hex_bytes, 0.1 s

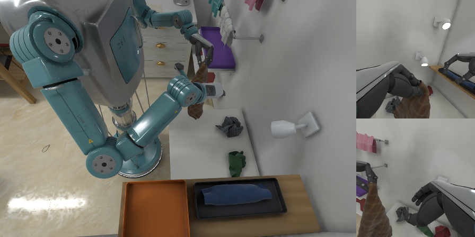R 156 549 440, 6 87 48, 99 -12 9, 34, tips 15 22 124, 21 72 126, 4 71 125. L 149 561 599, -3 59 -80, -99 9 11, 0, tips 15 -41 125, 24 -50 126, 5 -49 125. Base. Camera 1079, 7 86 51, 100 -8 0

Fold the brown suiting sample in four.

7D980E8657E18D1843A2E8008008008008008008008008008217B879F80A759814FFF800800800800800800800800800800800800
